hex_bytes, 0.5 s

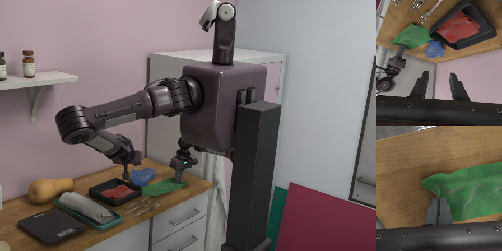R -4 813 1860, -15 99 4, -71 -8 -70, 3. L -205 627 1585, -1 58 82, -100 -1 -1, 39. Base. Camera 1708, 2 27 96, 100 -6 0

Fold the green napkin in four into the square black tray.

7F57FC7CC800800800F7C800800800800800800A53800800800
